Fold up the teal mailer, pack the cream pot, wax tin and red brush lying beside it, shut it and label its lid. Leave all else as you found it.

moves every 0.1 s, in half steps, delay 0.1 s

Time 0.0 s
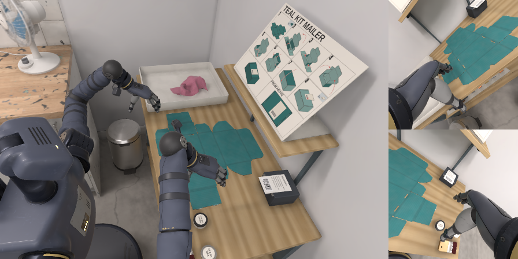C547 R522674360500600500599500514096t515488623i521606624m504606625r487607622l472604602e499648278 L460686449500600500401500486096t515512623i521394624m504394625r487393622l472396602e382693466

hold
R500498500 L500498500
R500490500e500490500 L500490500e500490500
R500480500e500480500 L500480500e500480500
R499472498e500472500 L499472498e499472498
R499466498e500466500 L499466498e499466498
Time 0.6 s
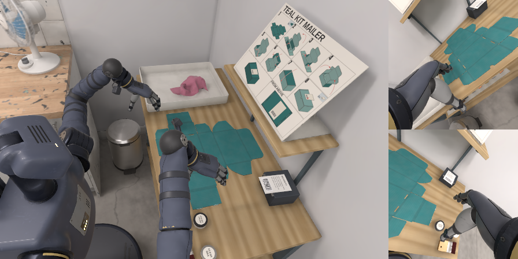C547 R522672360500600500599500514096t515488623i521606624m504606625r487607622l472604602e499645278 L461684449500600500401500486096t515512623i521394624m504394625r487393622l472396602e382690466

R500456500e500458500 L500456500e501458502
R500448500e498454501 L500450500e505454502
R500448500e498452501 L500448500e505454502
R500452500e498454501 L500452500e503454501
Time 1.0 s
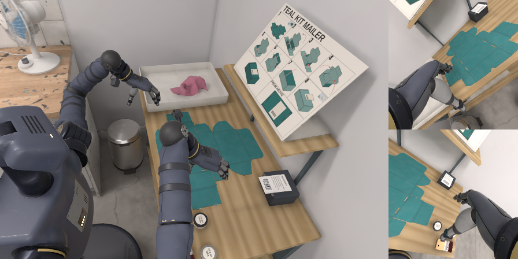C547 R522662360500600500599500514096t515488623i521606624m504606625r487607622l472604602e499637278 L460675449500600500401500486096t515512623i521394624m504394625r487393622l472396602e383682467

R500458500e500458500 L500456500e500456500
R499460498e500460500 L499458498e500458500
R499460498e500460500 L499460498e500460500
R500458500e500460500 L500460500e500460500
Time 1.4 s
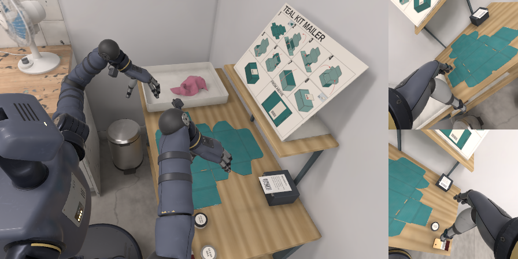C547 R522653360500600500599500514096t515488623i521606624m504606625r487607622l472604602e499627278 L460665449500600500401500486096t515512623i521394624m504394625r487393622l472396602e383672467

R500460500e500460500 L500460500e500460500
R500462500e500462500 L500462500e500462500
R500464500e500462500 L500464500e500462500
R500462500e500462500 L500462500e500462500
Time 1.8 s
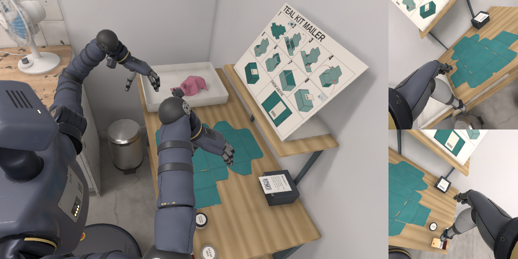C547 R522643360500600500599500514096t515488623i521606624m504606625r487607622l472604602e499617278 L460656449500600500401500486096t515512623i521394624m504394625r487393622l472396602e383662467

R499462498e500462500 L500462500e500462500
R499462498e500462500 L499462498e500462500
R500462500e500462500 L499462498e500462500
R500462500e500462500 L500462500e500462500
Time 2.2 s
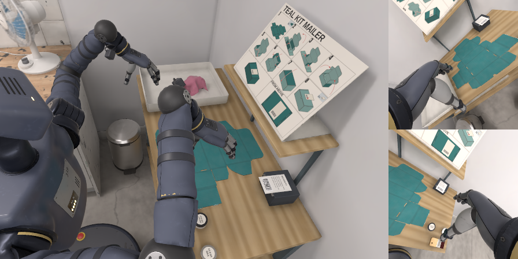C547 R522635360500600500599500514096t515488623i521606624m504606625r487607622l472604602e499608278 L460647449500600500401500486096t515512623i521394624m504394625r487393622l472396602e383653467

R500464500e502464499 L500464500e499464498
R500460500e502460499 L500458500e500458500
R500458500e500456500 L500456500e500456500
R499456498e500456500 L499456498e500456500
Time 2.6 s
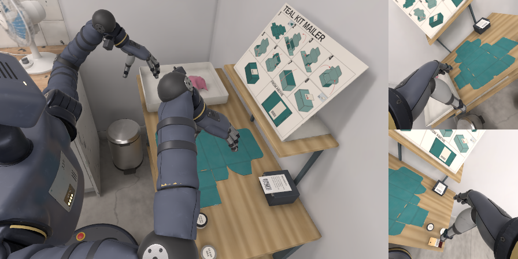C547 R522626360500600500599500514096t515488623i521606624m504606625r487607622l472604602e499599278 L460639449500600500401500486096t515512623i521394624m504394625r487393622l472396602e383645467

R499456498e500458500 L499458498e500458500
R502458499e500458500 L500458500e500458500
R502460499e500458500 L500460500e499460498
R500458500e500458500 L500458500e497458499
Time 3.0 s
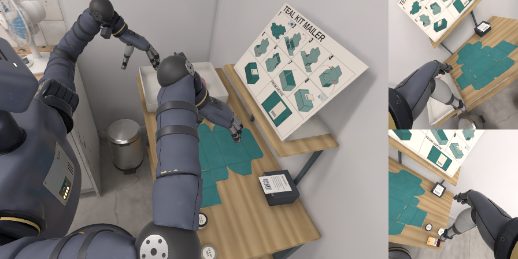C547 R522618360500600500599500514096t515488623i521606624m504606625r487607622l472604602e499593278 L460631449500600500401500486096t515512623i521394624m504394625r487393622l472396602e383638467

R500460500e500460500 L500460500e497458499
R499466498e502464499 L500466500e496464497
R499476498e504470498 L499476498e494472497
R500486500e502482499 L499486498e495482498
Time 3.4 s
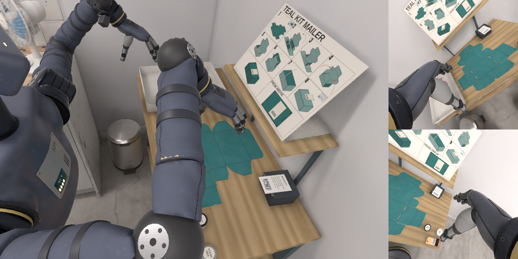C547 R522610360500600500599500514096t515488623i521606624m504606625r487607622l472604602e499584278 L460622449500600500401500486096t515512623i521394624m504394625r487393622l472396602e382629467

L500494500
hold
hold
hold
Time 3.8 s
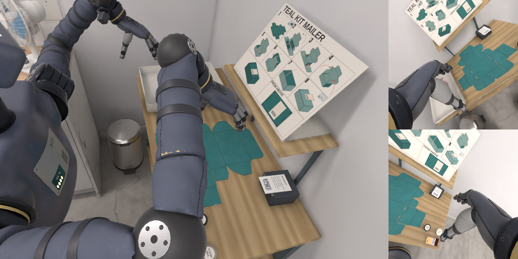C547 R522608360500600500599500514096t515488623i521606624m504606625r487607622l472604602e499582278 L460621449500600500401500486096t515512623i521394624m504394625r487393622l472396602e382627466

hold
hold
Ri499500500m500491500r500498500
Ri497500500m500470494r500475500l501490505
Ri495500500m501448474r501445484l504460505
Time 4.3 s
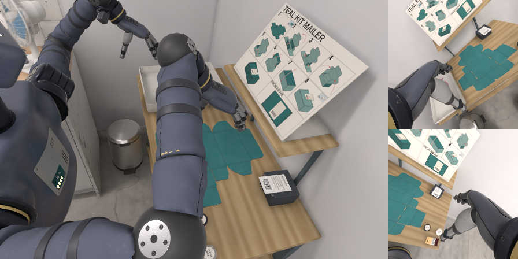C547 R522608360500600500599500514096t515488623i520606624m504593624r487599622l472602604e499582278 L460621449500600500401500486096t515512623i521394624m504394625r487393622l472396602e382627466

Ri495500500m502451454r502442458l507438483
Rm502472458r502464448l506450456
Rr501489467l503478457
Rr501499489l500499478
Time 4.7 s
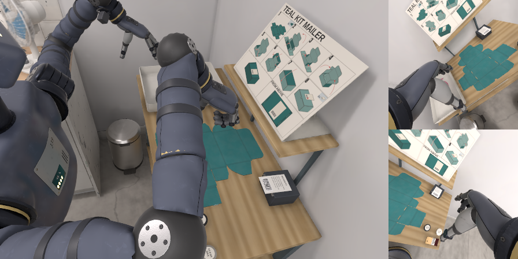C547 R522608360500600500599500514072t515488623i515605624m506544578r489540575l479538575e499582278 L460621449500600500401500486096t515512623i521394624m504394625r487393622l472396602e382627466

Rr501500498l500500494
Rr500500498l501500498
Rr500500496l500500496
Rt500508502i500486502l500501497 L515516485500504500500t500492501i500508501m500508500r500508500l500506503
Rt500512501i500483498 L538544461498512501500t500495501i500505501m500501500r500506500l500504502
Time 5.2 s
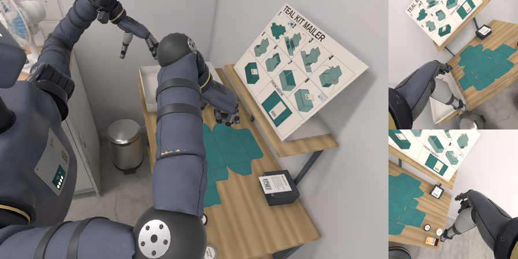C547 R522608360500600500599500514068t515489624i515601625m506544575r490540567l479539560e499582278 L461622448500600500401500487096t515510624i521397625m504396625r487395622l472397603e382627466

Rt500511501i500485496 L556564443498518501500t500478504i500511503m500508501r500508500l500506503e516500505
Rt500509498i500488485 L560570438498522501500t500494500i500505500m500505500l500501501e524500507
Rt500510493i501490485 L562570437498522501500t500499499i500503499m500504499r500505500l500504502e526490511
Rt500512486i500497493 L559572437497520499500t500505498i500498498m500504499l500501501e534482509
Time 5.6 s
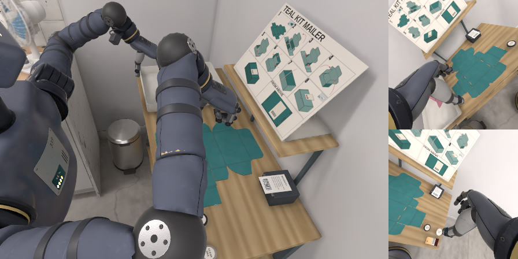C547 R522608360500600500599500514041t515505622i515579611m506544575r490540566l479539560e499582278 L474636436498600499400498502079t515498625i521406626m504403625r488404622l472402606e387625468

Rt501511484i501498496 L559572437497520499500t500497500i499500500m500503500l501502501e538474511
Rt500506495i500497498m500500499 L560570438497520499500t501477500i500511501m500508500
Rt500510502i502487494m500500497r500501498l500500498 L560570438497520499500t500501500i500501500m500501500l500501500
Rt500501497i500500499m499500500r500501500l501500500 L560570438497520499500
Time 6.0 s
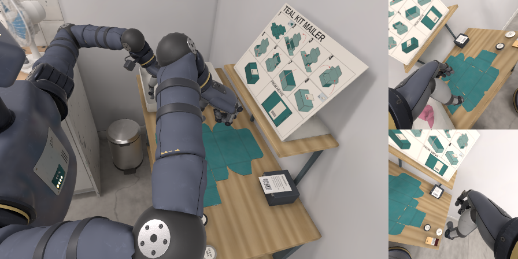C547 R522608360500600500599500514026t516517612i517574607m506544573r490540566l479539559e499582278 L487652423497600498402498517063t516488625i521411626m504409625r488405622l473405607e398616471

Rt500505496i501497499m500500499r500500499l500500499 L562570437497520499500m500497500
Rt500497495i499506502m500500501r500500501l500500501 L562570437497522499500l500501501e598424493
Ri499504501 L560572438497520499500e611410479
Rm500500501 L561568440497520499500l501500500e622416464
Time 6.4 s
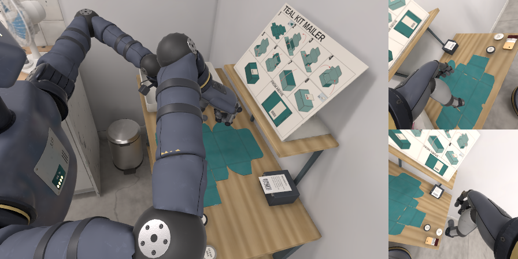C547 R522608360500600500599500514027t516518607i516576607m506544574r490540566l479539559e499582278 L500667409496600497405497532079t515500625i521406625m504406625r488405622l472405607e419600469

L560570438497520499500l500499500e628434452
L562572437497520499500e633446435
L560572438497520499500e631462423
L560570438497520499500e619492425
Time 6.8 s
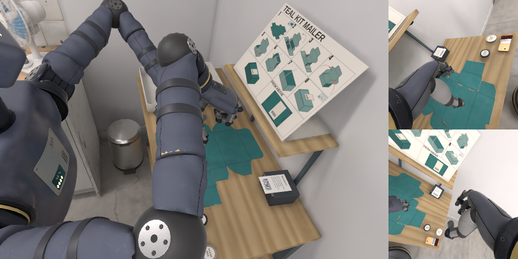C547 R522608360500600500599500514028t516517607i516577607m506544574r490541566l479539560e499582278 L513682396494600496412497547080t515500625i521406625m504406625r488405622l472406607e447588456

L549554451497516499500e584514446
L525526475e539514475
Le507508496
hold
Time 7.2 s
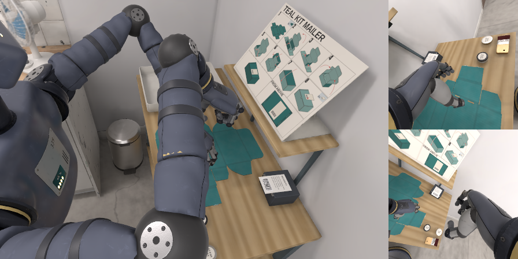C547 R522608359500600500599500514028t516517607i516577607m506544574r490541566l479539560e499582278 L519690390494600496415497553080t515500625i521406625m504406625r488405622l472406607e459589449

hold
hold
hold
R503500496
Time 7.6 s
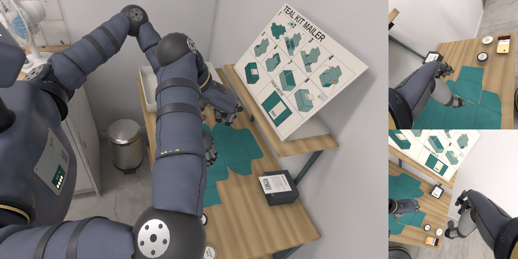C547 R522608360500600500599500514028t516517607i516577607m506544574r490541566l479539560e499582278 L519690390494600495415498553080t515500625i521406625m504406625r488405622l472406607e459590449

L502498499
L500498500
hold
hold
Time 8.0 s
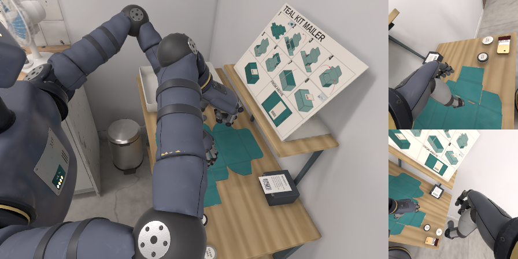C547 R522608359500600500599500514028t516517607i516577607m506544574r490541566l479539560e499582277 L519689390494600495415498553080t515500625i521406625m504406625r488405622l472406607e459589449

hold
B500500504
B500500511
B500500519
B500500527
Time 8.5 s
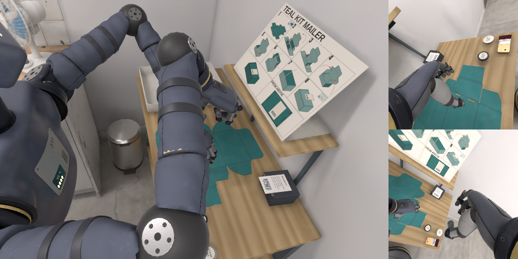C547 R522608363500600500599500517028t516517607i516577607m506544574r490541566l479539560e501582280 L518689393494600495414498550080t515500625i521406625m504406625r488405622l472406607e455589450

R497500504 L499500503 B500500534
L499500503 B500500541
R499500503 B500500548
B500500554
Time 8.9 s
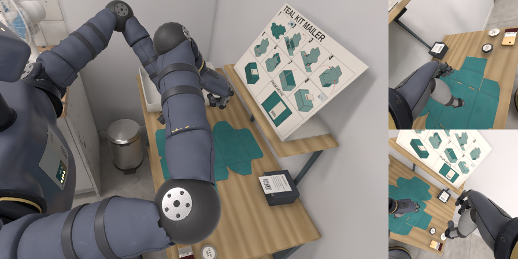C547 R518608375500600500596500526028t516517607i516577607m506544574r490541566l479539560e504582289 L511689405495600495409498541080t515500625i521406625m504406625r488405622l472406607e445589455

L498500501 B500500559
B500500565
R498498501 L498500501 B500500570
B500500574
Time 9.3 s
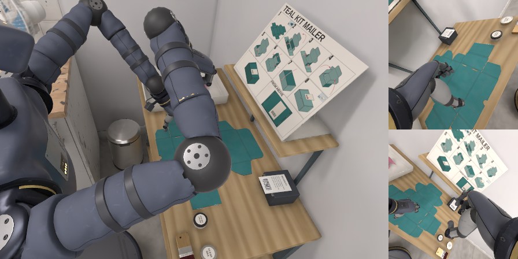C547 R506608399500600500589500546028t516517607i516577607m506544574r490541566l479539560e511582315 L492690427496600494402498521080t515500625i521406625m504406625r488405622l472406607e416589462

L498498501 B500500577
B500500580
B500500582
B500500584
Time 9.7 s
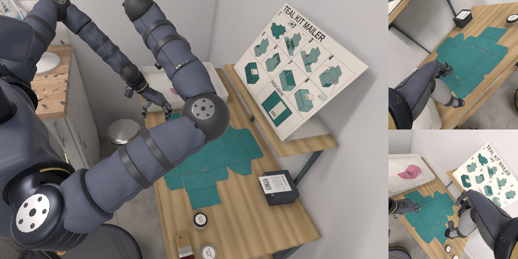C547 R489608420500600500577500563028t516517607i516577607m506544574r490541566l479539560e512582335 L470689445498600493400498501080t515500625i521406625m504406625r488405622l472406607e392589463

B500500585
R497500499 B500500584
B500500583
L499500498 B500500582
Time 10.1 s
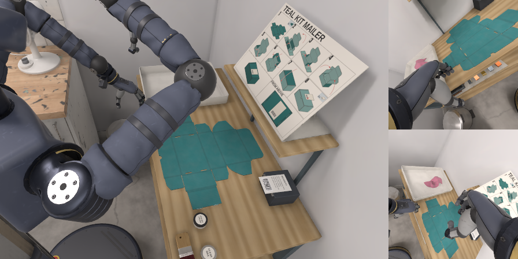C547 R460608442500600500556500583028t516517607i516577607m506544574r490541566l479539560e505582370 L435689461500600493404498473080t515500625i521406625m504406625r488405622l472406607e351589455

B500500580
B500500577
B500500573
B500500569
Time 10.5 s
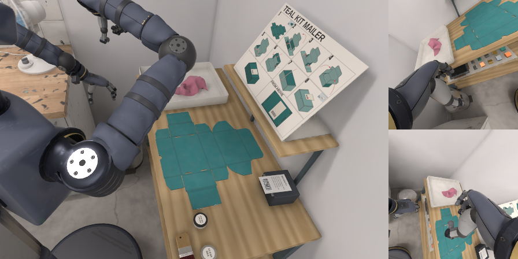C547 R432608453500600500536500593028t516517607i516577607m506544574r490541566l479539560e493582394 L404689465502600493413498451080t515500625i521406625m504406625r488405622l472406607e324589441

B500500564
R504500498 B500500559
B500500553
B500500546
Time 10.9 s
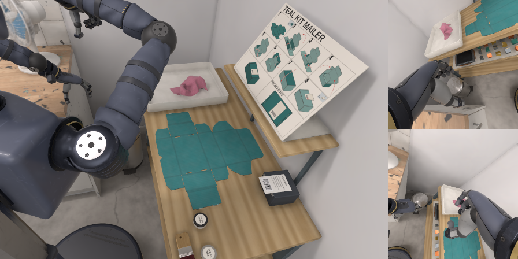C547 R410608458500600500518500598028t516517607i516577607m506544574r490541566l479539560e480582410 L380689464503600493423498436080t515500625i521406625m504406625r488405622l472406607e305589425

L503500501 B500500539
B500500532
B500500525
R503498501 L502498499 B500500517
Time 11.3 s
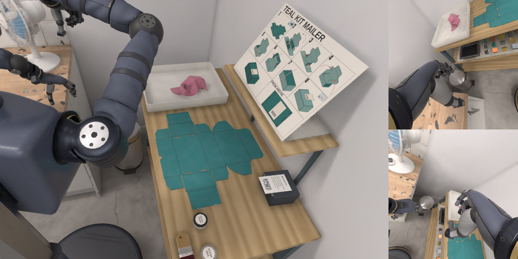C547 R397608458500600500508500600028t516517607i516577607m506544574r490541566l479539560e472582418 L367690462503600494430498429080t515500625i521406625m504406625r488405622l472406607e296589416

R504498500 L504498500 B500500510
B503500503
B513500500
B528500499
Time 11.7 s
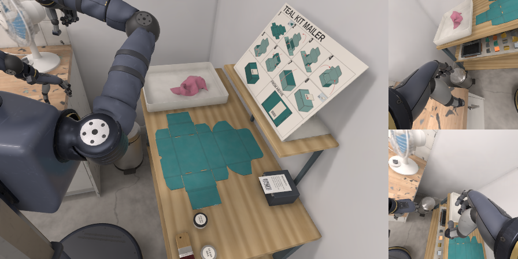C547 R395607459500600500507500600028t516517607i516577607m506544574r490541566l479539560e471582421 L365689463504600494431498427080t515500625i521406625m504406625r488405622l472406607e295589416

B542500499
B550500499
B553500500
B549500500
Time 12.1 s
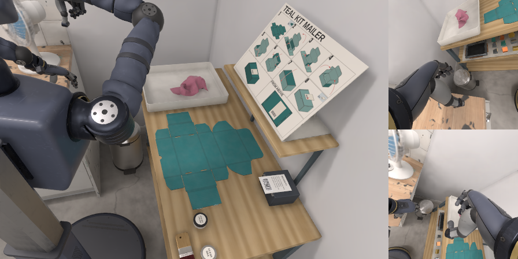C547 R397609481500600500507500600028t516517607i516577607m506544574r490541566l479539560e472582441 L366690484503600493431498428080t515500625i521406625m504406625r488405622l472406607e296589436

B540500500
B527500500
B512500500
B502500496
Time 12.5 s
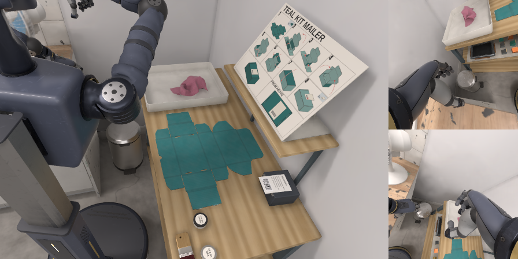C547 R398609494500600499507501600028t516517607i516577607m506544574r490541566l479539560e473582452 L367690497503600493431497428080t515500625i521406625m504406625r488405622l472406607e297589448

B499500489
B500500479
B500500470
R506504508 B500500463
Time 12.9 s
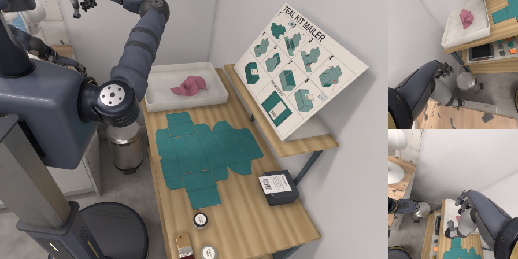C547 R404608492500600500512500599028t516517607i516577607m506544574r490541566l479539560e478582449 L374689497503600494427498431080t515500625i521406625m504406625r488405622l472406607e302589454

L504502503 B500500456
B500500449
L503498496 B500500442
R503498496 B500500436
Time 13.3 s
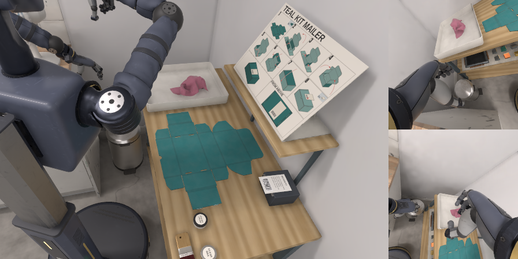C547 R424608490500600500527500596028t516517607i516577607m506544574r490541566l479539560e490582436 L395689500502600493418498443080t515500625i521406625m504406625r488405622l472406607e317589468

B500500431
L503500501500502500500 B500500427
B500500423
B500500420
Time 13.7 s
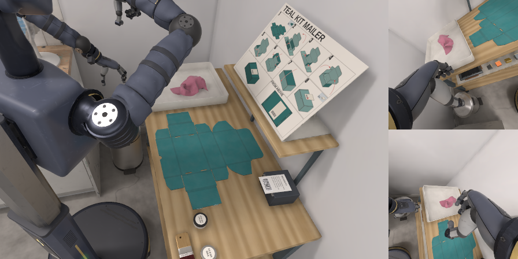C547 R451608483500600500547500588028t516517607i516577607m506544574r490541566l479539560e503582415 L424690498501600493407498463080t515500625i521406625m504406625r488405622l472406607e341589484

B500500418
B500500417
B500500416
B500500417
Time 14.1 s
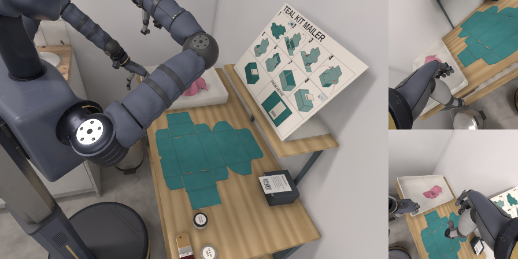C547 R478608466500600500567500574028t516517607i516577607m506544574r490541566l479539560e512582388 L456689488499600493401498487080t515500625i521406625m504406625r488405622l472406607e373589495

B500500418
B500500420
B500500423
B500500428
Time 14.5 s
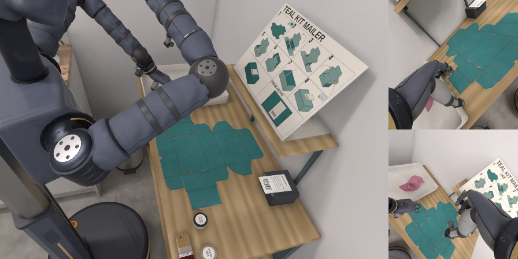C547 R498608447500600500581500558028t516517607i516577607m506544574r490541566l479539560e515582367 L481689473497600493400498508080t515500625i521406625m504406625r488405622l472406607e397589497

B500500433
B500500438
B500500444
B500500451
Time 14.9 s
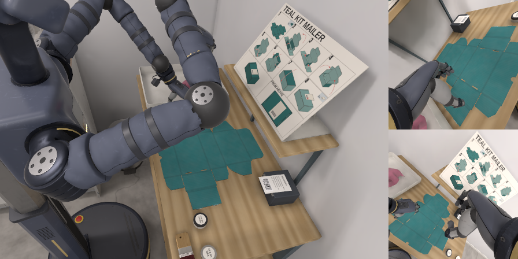C547 R512608427500600500591500541028t516517607i516577607m506544574r490541566l479539560e513582344 L501689455496600494404498528080t515500625i521406625m504406625r488405622l472406607e424589495

R498500501 B500500458
B500500466
L497500504 B500500474
B500500482
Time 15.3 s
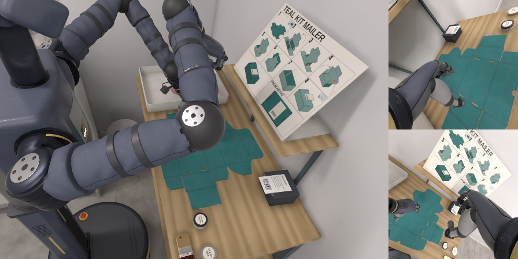C547 R519608413500600500596500530028t516517607i516577607m506544574r490541566l479539560e509582330 L511689443495600495408498539080t515500625i521406625m504406625r488405622l472406607e441589491

R497500504 L497498504500498500500 B500500490
hold
L498500501
hold
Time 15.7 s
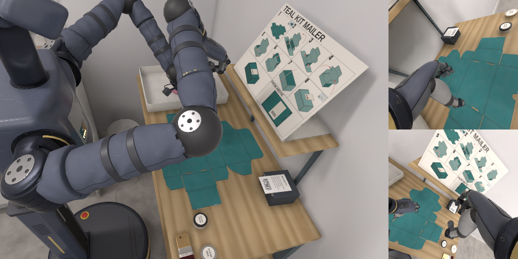C547 R520608410500600500596500527028t516517607i516577607m506544574r490541566l479539560e508582326 L513689440495600495409498541080t515500625i521406625m504406625r488405622l472406607e445589490

hold
hold
hold
L497498504
L494496514502498499500
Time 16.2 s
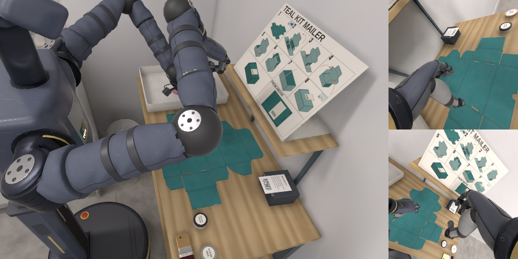C547 R520608410500600500596500527028t516517607i516577607m506544574r490541566l479539560e508582326 L512689440495600495409498541080t515500625i521406625m504406625r488405622l472406607e444589490

L490494528504494500500
L484492543507492501500
L477488555509490500500
L471486565509488500500
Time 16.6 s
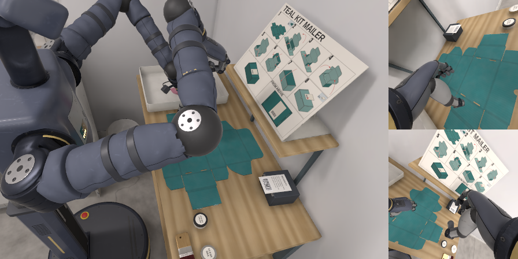C547 R520608410500600500596500527028t516517607i516577607m506544574r490541566l479539560e508582326 L510688446495600497407496537080t515500625i521406625m504406625r488405622l472406607e440588492

L464484572511484499500
L457484573511482499500e428496527
L449486570509482500500e420496525
L443488567506480499500e413508524
